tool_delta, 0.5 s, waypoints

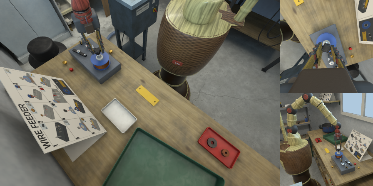R -206 499 484, -1 100 0, -90 0 -44, 33. Camera 1438, 2 90 44, 100 -2 0

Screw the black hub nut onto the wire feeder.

R500499508500500500490
